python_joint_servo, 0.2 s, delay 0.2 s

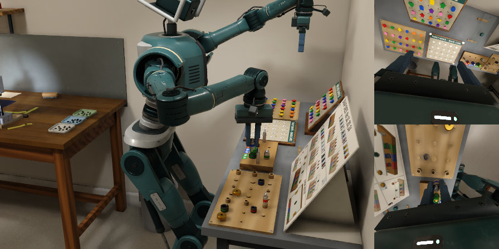R joints 83 68 -78 122 -89 96 -53, 376 -279 122, 0 0 -100, -96 -29 0, 16. L joints 114 36 -83 74 -76 115 -137, 501 226 343, 0 0 -100, 0 -100 0, 110. Torso joints 393. Base. Camera 500 -1527 655, -25 90 -36, 97 26 -1
right.servo_j([1.444, 1.183, -1.355, 2.132, -1.560, 1.682, -0.924])
right.gripper.move(0.016)
left.servo_j([1.989, 0.625, -1.447, 1.292, -1.325, 2.010, -2.397])
left.gripper.move(0.110)
torso.move(0.393)
base.move(0.000, 0.000, 0.000)

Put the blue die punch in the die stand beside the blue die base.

right.servo_j([1.452, 0.857, -1.395, 2.046, -1.602, 1.681, -0.690])
right.gripper.move(0.009)
left.servo_j([1.987, 0.627, -1.447, 1.296, -1.326, 2.008, -2.396])
torso.move(0.394)
